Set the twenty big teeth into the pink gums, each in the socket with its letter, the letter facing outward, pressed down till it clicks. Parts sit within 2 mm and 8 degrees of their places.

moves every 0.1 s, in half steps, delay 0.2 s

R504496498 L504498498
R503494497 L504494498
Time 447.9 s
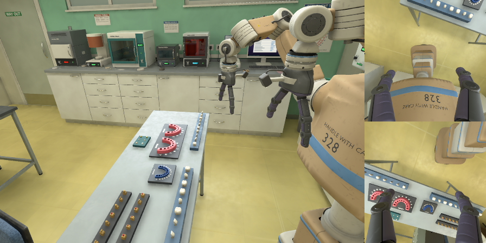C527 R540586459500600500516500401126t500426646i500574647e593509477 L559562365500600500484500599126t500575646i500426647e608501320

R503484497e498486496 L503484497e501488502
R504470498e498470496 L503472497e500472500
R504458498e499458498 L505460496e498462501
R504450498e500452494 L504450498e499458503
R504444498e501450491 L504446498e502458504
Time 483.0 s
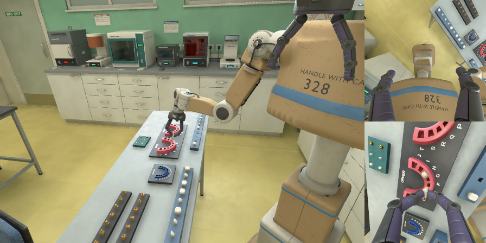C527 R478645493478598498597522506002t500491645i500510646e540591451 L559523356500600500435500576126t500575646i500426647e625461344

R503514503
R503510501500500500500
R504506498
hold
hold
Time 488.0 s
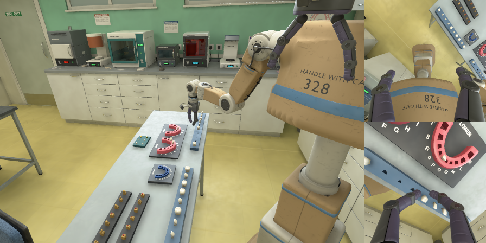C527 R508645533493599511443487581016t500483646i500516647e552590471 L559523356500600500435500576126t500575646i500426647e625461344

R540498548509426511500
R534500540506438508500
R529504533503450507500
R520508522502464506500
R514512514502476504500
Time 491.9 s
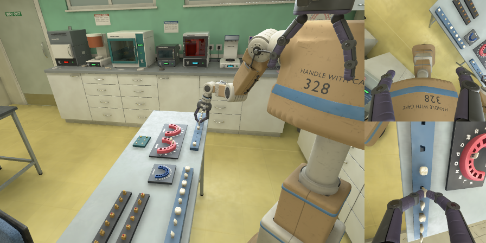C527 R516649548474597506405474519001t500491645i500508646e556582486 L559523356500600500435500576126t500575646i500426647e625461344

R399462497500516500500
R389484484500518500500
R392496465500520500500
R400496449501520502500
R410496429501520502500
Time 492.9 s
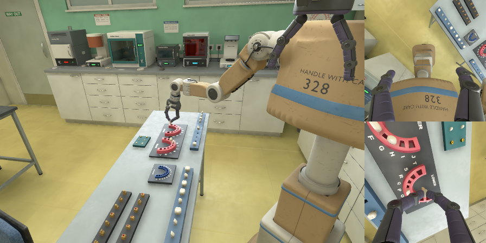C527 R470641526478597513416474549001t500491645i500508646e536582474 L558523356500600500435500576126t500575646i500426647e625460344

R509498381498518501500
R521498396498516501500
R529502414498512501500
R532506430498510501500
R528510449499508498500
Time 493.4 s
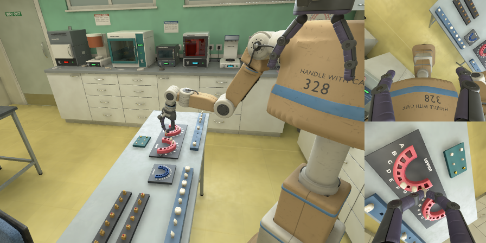C527 R469641495480596517426473562001t500491645i500508646e546592460 L559523356500600500435500576126t500575646i500426647e625461344

R521510467499506498500
R514510481
R509506490
R507502495
hold
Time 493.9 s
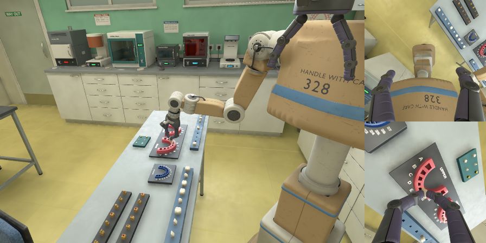C527 R474644485481597518429474566001t500491645i500508646e552594458 L558523356500600500435500576126t500575646i500426647e625461344

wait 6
R504496500
hold
hold
hold
R504506500504498505500
R504514500508494508500
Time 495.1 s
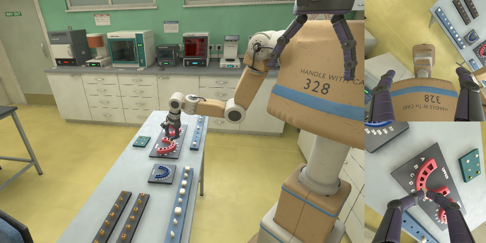C527 R475644484481597518429474566001t500491645i500508646e552594457 L559523356500600500435500576126t500575646i500426647e625461344

R506516498505494507500
R505516496
R503512497
R502506499501500502500
hold
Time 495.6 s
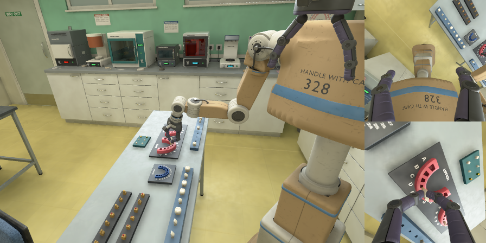C527 R475649484477595520428469562001t500491645i500508646e555595458 L559523356500600500435500576126t500575646i500426647e625461344

R503498501
hold
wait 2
R502498499
R502500499500498500500
R503504501
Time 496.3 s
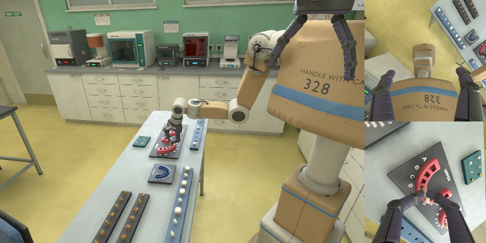C527 R475650484477595521428469562001t500491645i500508646e556595458 L558523356500600500435500576126t500575646i500426647e625461344

R503508503
R503514501
R502518499
R504520498
R504518498
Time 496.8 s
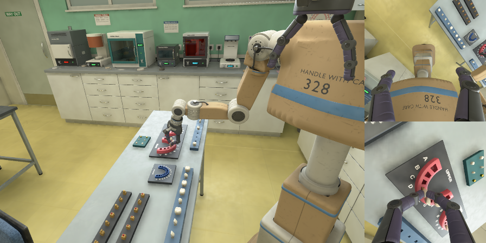C527 R475653484477595520428469562001t500491645i500508646e555595458 L559523356500600500435500576126t500575646i500426647e625461344

R504516498
R503520501
R503518501
R503516501t500519490i500468481
R503506501t500515493i500473485
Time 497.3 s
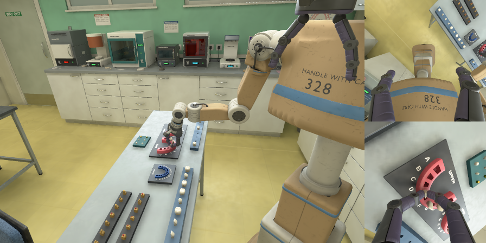C527 R475655484476595521428468562001t500492644i500509646e555594458 L559523356500600500435500576126t500575646i500426647e624461344

R503496501t500511495i500479489
R503492501t500511496i500481491
R503490501
R504490498
Rt500513493
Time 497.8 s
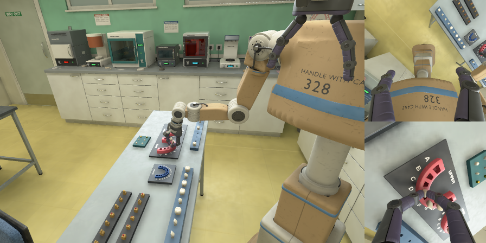C527 R475655484477595520428469562002t500490645i500508646e555595458 L558523356500600500435500576126t500575646i500426647e625461344

Rt500514493
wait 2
R503494501t500507497i500491496
Rt500499500i500499500
R502484499t500498500i500502500
R504470500t500496500i500504500
R516458502497494497500t500495500i500507500
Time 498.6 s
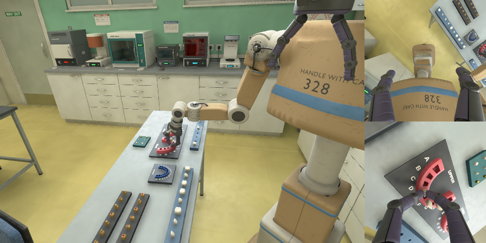C527 R475654484476595520428469562003t500489646i500508646e556595458 L559523356500600500435500576126t500575646i500426647e625461344

R531454507495486493500t500495500i500507500
R555464512493476488500t500494500i500509500
R576480516491466484500t500495500i500507501
R589494517490460480500
R592500518489458479500
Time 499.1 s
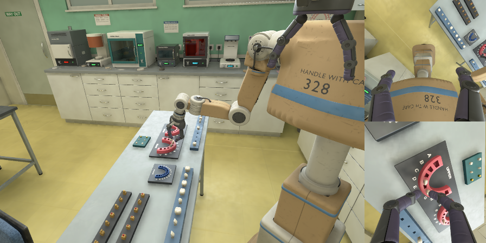C527 R483645486480597513418476553019t500481646i500517646e558596450 L558523356500600500435500576126t500575646i500426647e625461344

R583504517491462478500
R566506512495470483500
R549512508496478486500
R535516505498486490500
R521514504500492494500
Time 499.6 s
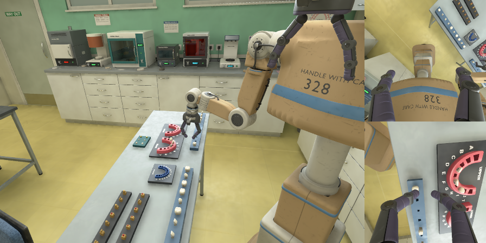C527 R503646490493600501403493524024t500479646i500520647e557596445 L558523356500600500435500576126t500575646i500426647e625461344

R512508502500496496500
R507504501
R504500500500498500500
hold
hold
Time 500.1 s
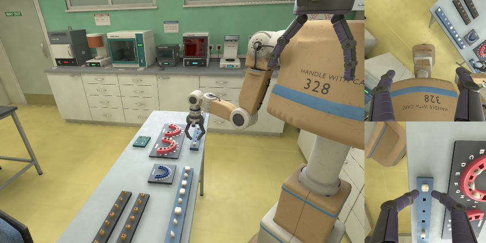C527 R507650491498600501402498519024t500479646i500520647e559597446 L558523356500600500435500576126t500575646i500426647e625461344

hold
R504508500
R504520500
R503524501
R503524501
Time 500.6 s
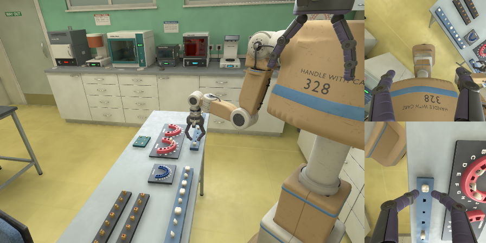C527 R507652491498600500402498518024t500479646i500520647e560597446 L559523356500600500435500576126t500575646i500426647e625461344

R503518501
R502510499t500504500i500495500
R502504499
Rt500504500i500495500
Rt500504500i500495500
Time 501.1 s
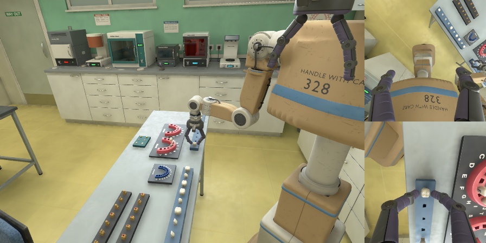C527 R507657491498600500402498518018t500482646i500517647e561597448 L558523356500600500435500576126t500575646i500426647e625461344

Rt500504499i500493498
Rt500514494i500478489
Rt500523488i500465479
Rt500526485i500462475
R504494498t500526485i500462476
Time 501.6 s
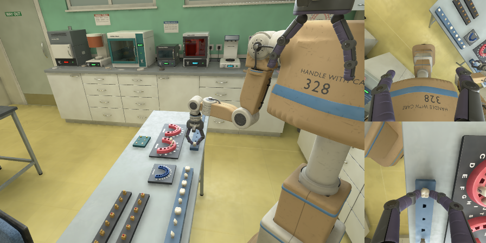C527 R507657491497600500402497518012t500485645i500514646e561597448 L558523356500600500435500576126t500575646i500426647e625461344

R504482498t500526486
R500468500t500525487
R483456505500508500500
R458450513500522500500
R425442517500540500500
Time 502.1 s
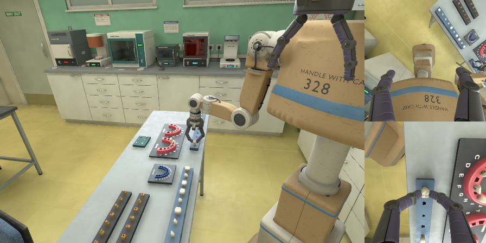C527 R506651491497600501402497520011t500486645i500514646e559596447 L559523356500600500435500576126t500575646i500426647e625461344

R398442515499554498500
R383462501500570500500
R381482485500580500500
R405494470501578502500
R434496461502572504500
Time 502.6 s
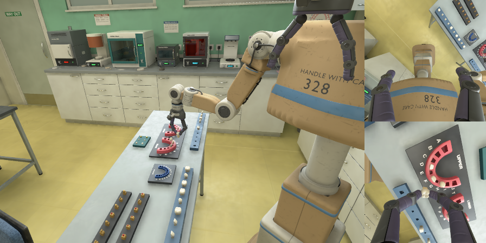C527 R478641492499600502427499568011t500486645i500514646e539589460 L558523356500600500435500576126t500575646i500426647e625461344

R458498457502558504500
R477502460501546502500
R489508468499534503500
R495512478499522503500
R500510485500514500500
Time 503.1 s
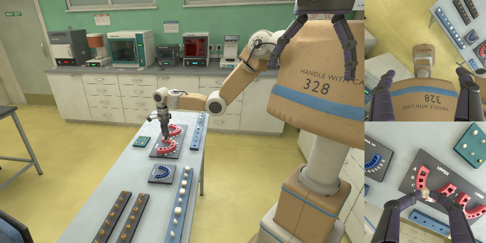C527 R467642483500600503469497595011t500486645i500514646e531585458 L559523356500600500435500576126t500575646i500426647e625460344

R503506492500506500500
R503502497
R504498498501502502500
hold
hold
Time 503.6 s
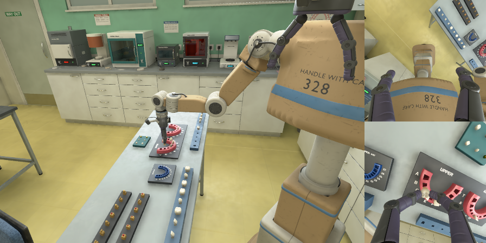C527 R466645481500600503476497597011t500486645i500514646e531585457 L558523356500600500435500576126t500575646i500426647e625460344

R502498499
hold
hold
R503502501497496499500
R503510501496494500500
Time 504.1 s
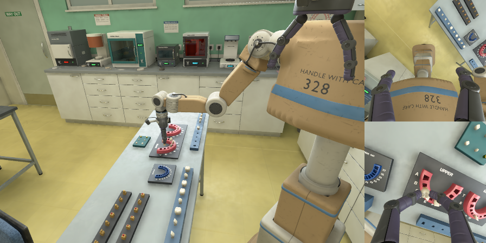C527 R466645481499600503476497597011t500486645i500514646e531585457 L558523356500600500435500576126t500575646i500426647e625461344

R500516500
R499516498498498501500
R501510497
R504504498
hold
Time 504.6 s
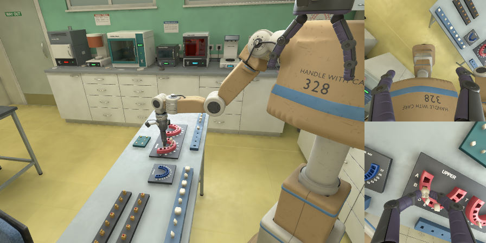C527 R465649480500600501473499596011t500486645i500514646e530584456 L558523356500600500435500576126t500575646i500426647e625460344

R504498500
hold
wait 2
R504496500
R507500501
R507504501
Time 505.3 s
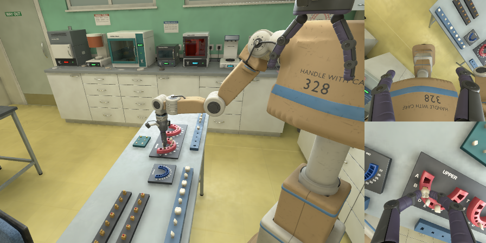C527 R466650480500600501474499596011t500486645i500514646e530584456 L558523356500600500435500576126t500575646i500426647e625460344

R507508501
R504512500
R502518499
R502520499
R504522498
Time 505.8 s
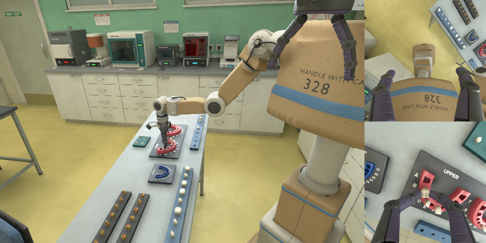C527 R466653481500600501474499596011t500486645i500514646e529584456 L559523356500600500435500576126t500575646i500426647e625460344

R504518498
R504522500
R504522500
R504518500
R504508500
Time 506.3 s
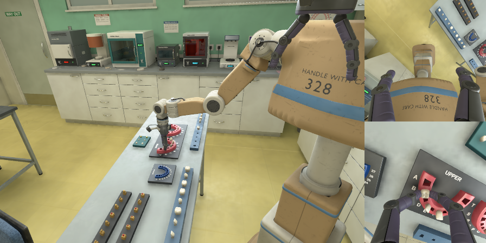C527 R466656481499600501474499596012t500485644i500513645e528583457 L559523356500600500435500576126t500575646i500426647e625461344

R504496500
R504490498
R504488498
R504488498503500501500
hold
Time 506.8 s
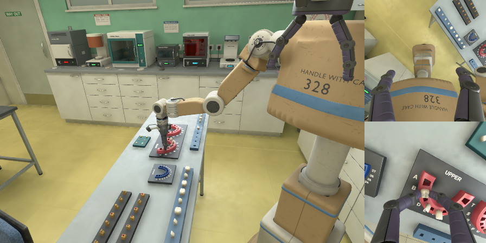C527 R466656481500600500474500596011t500485645i500513645e529584456 L558523356500600500435500576126t500575646i500426647e625461344

hold
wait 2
R503492501t500514494i500479490
Rt500501500i500499500
R504478500t500498500i500502500
R504464498t500496500i500504500
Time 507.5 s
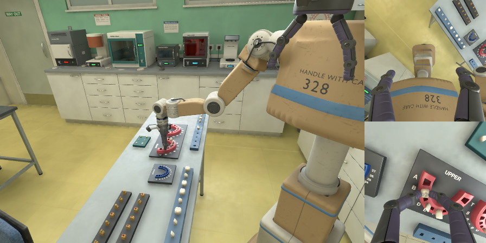C527 R466655481500600501474499596012t500485645i500514646e530584456 L558523356500600500435500576126t500575646i500426647e625460344

R504456498i500505500
R504452498i500505500
R503456501t500498500i500504500
R503464501
R504476498t500498501
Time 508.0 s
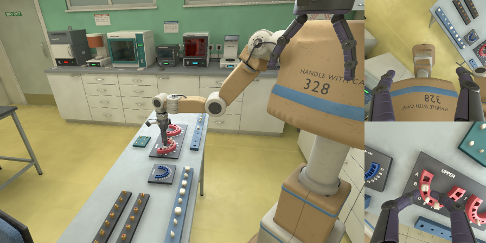C527 R466645481499600502474498596022t500480645i500519646e531585457 L558523356500600500435500576126t500575646i500426647e625461344

R504484498
hold
hold
hold
B503498503
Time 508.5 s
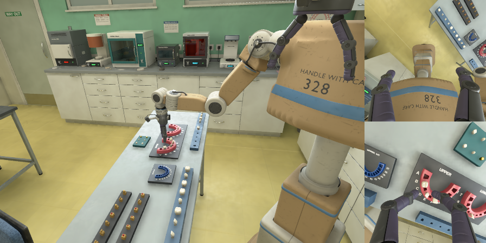C527 R466641481500600502474498596026t500478646i500521646e531585457 L558523356500600500435500576126t500575646i500426647e625461344

B511492512
B522484523
B530478531
B534475535
B533475534
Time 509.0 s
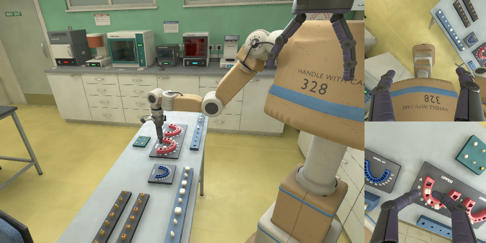C527 R455641473499600501469499595026t500478646i500521646e516584451 L554523353500600500431500573126t500575646i500426647e617461344

B527480528
B518487519
hold
hold
R506494504498500501500
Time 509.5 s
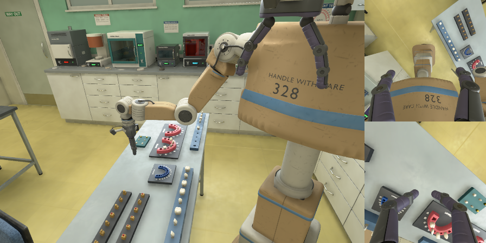C527 R430642454500600502460498592026t500478646i500521646e499585441 L539523344501600500425500566126t500575646i500426647e609460342

R498498501
hold
hold
R504496498
hold
